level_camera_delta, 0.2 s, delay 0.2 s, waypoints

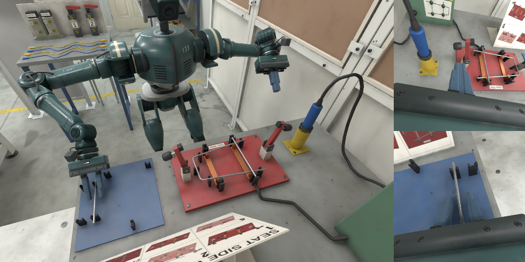R -329 606 316, 23 63 -74, -95 0 -30, 26. L 293 400 630, 13 57 -81, -99 0 -15, 0. Base. Camera 635, 0 70 71, 100 0 0

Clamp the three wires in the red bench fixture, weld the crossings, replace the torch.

R500500500500500499474 L500499499500500500501 B499500500
